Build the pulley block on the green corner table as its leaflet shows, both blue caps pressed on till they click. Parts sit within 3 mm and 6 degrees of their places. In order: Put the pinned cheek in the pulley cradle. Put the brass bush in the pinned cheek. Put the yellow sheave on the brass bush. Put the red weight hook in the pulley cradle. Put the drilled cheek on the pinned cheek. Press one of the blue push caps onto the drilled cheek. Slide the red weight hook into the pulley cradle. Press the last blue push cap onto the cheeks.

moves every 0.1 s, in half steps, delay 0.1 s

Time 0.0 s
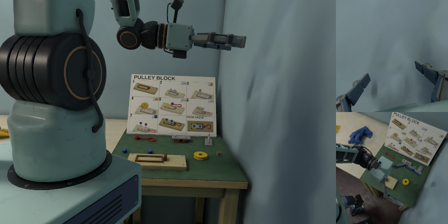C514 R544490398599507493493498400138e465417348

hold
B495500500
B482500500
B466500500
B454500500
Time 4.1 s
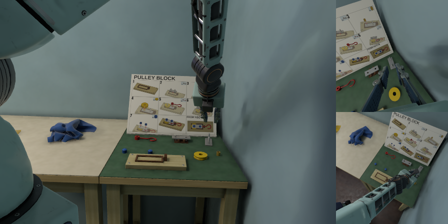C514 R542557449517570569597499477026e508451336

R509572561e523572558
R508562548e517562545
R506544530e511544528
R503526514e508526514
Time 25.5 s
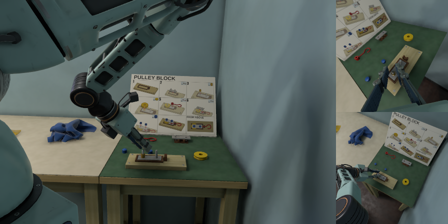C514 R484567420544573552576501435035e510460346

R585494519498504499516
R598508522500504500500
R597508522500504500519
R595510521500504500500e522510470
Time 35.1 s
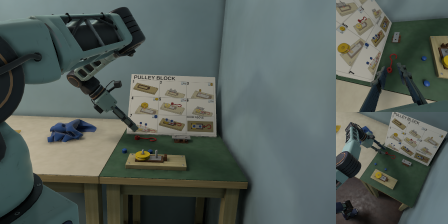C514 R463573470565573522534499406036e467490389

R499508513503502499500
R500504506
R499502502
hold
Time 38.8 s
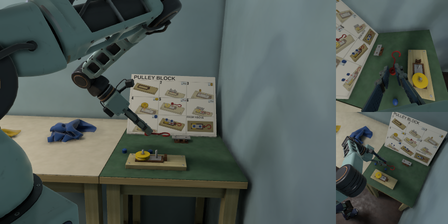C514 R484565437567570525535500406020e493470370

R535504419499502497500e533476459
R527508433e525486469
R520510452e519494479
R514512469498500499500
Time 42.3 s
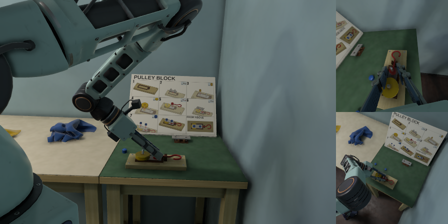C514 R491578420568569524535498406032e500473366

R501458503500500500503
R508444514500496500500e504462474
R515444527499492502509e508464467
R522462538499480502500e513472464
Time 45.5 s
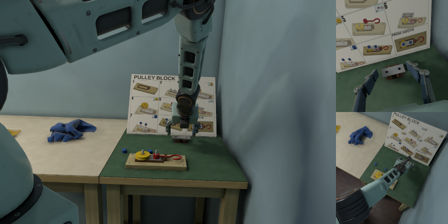C514 R517579471500571570600500500094e506470358

R500512506
R499502502
hold
R500500500500500500477
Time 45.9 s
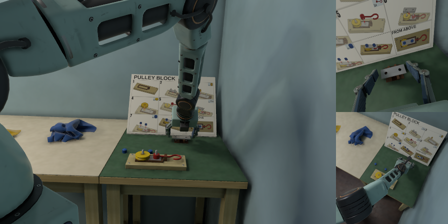C514 R517581472500571570600500500094e507472359

hold
hold
hold
hold
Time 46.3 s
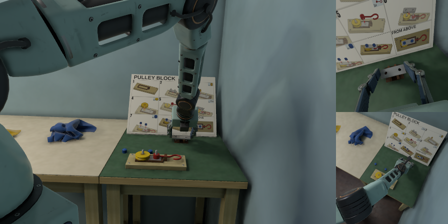C514 R517581472500571570600500500079e507472359

hold
hold
hold
R500480500
R498458495
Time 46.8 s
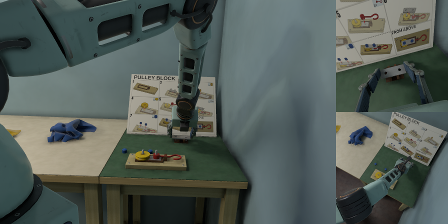C514 R517578472500571570600500500079e506471359

R487440478
R477438459
R467458434
R457484417499500502500
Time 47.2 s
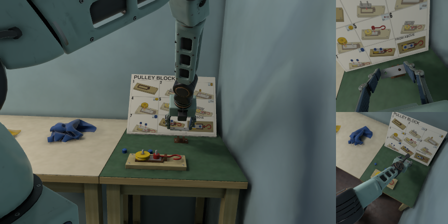C514 R511567461501571570600499499079e507460348

R452494413
R452498413499498502500
R449500414
R450502412
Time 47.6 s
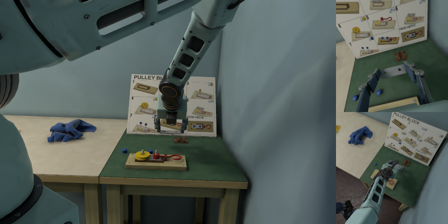C514 R502566445501571570600500499079e520464327

R450504412499500502500
R451504415e520514435
R456506424497500501500e516514446
R466508438
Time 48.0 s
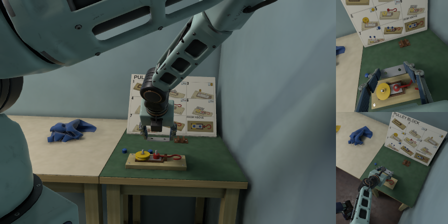C514 R490567425501572570600500498079e525468313

R476512457
R483512472
R489512483
R495510492
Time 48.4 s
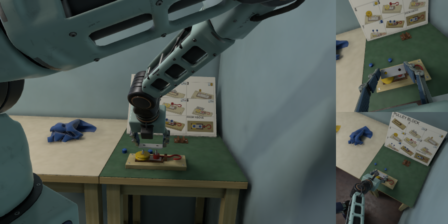C514 R487569419501572569600501499079e527471308

hold
hold
hold
R500502500
R497506501503500497500
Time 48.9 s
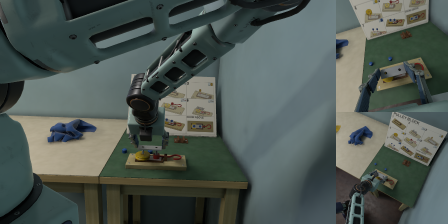C514 R487570419500572569600501499079e527472308

R497510503
R499510502503500499500
R502510501
R500510500
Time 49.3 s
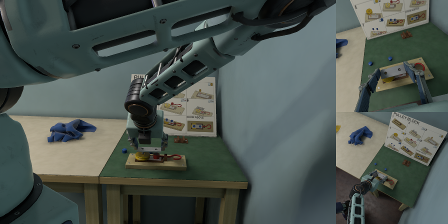C514 R487572419501571571600499499079e529477308

R500512500
R500512500
R500510500
R498508499
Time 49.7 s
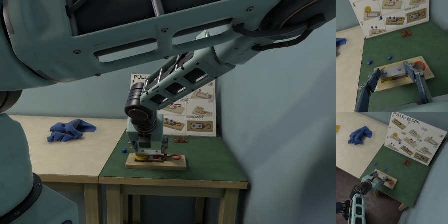C514 R487575419501571571600499499079e530479309

hold
hold
R500502500500500500511
hold
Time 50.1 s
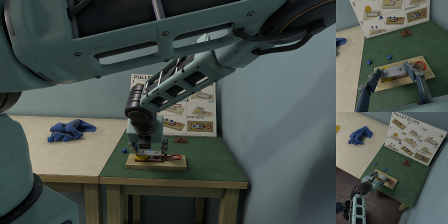C514 R487575419501571571600499499086e530480309

hold
hold
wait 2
R499492508498506499491
R497484520498514499472
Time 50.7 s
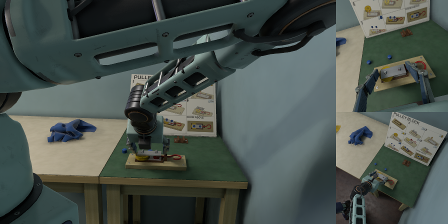C514 R487575419502571571600499498090e530479310

R494480534496524500500
R492482544495530502464e485500578
R487494551495534502500e485514591
R486508548495532502490e482526592
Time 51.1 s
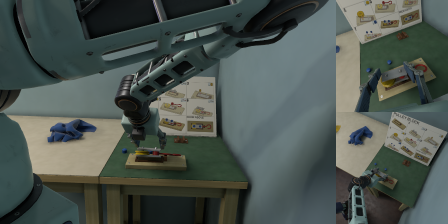C514 R485572429516574566597500476044e527479326

R493512536497524501493
R497512520500516500488
R498510510500510500500
R498506506
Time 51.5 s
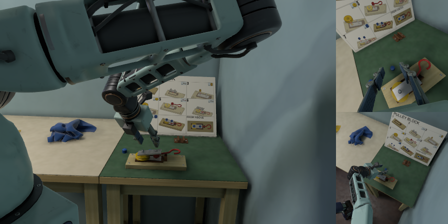C514 R484574434524575562593500463043e524484337

R499502502500502500500
hold
hold
R503510508
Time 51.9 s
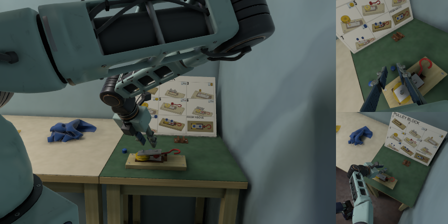C514 R484574434525575561592500462034e524484338

R507522515
R506528517
R505526515
R504524512e501522509
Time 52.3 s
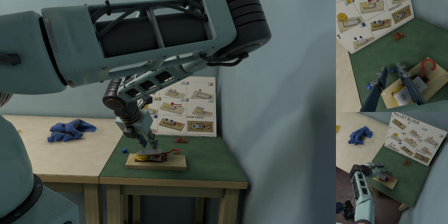C514 R485579437525575561592500462034e524488340

R505522510e502522507
R502512505e500512504
Re499504502
R500500500
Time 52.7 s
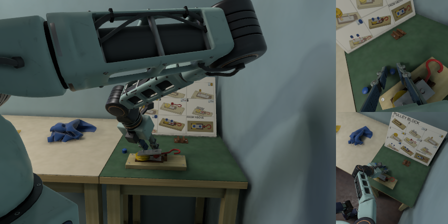C514 R486583439525575561592500462034e524490342

R500500500500500500476
hold
R500500500
hold
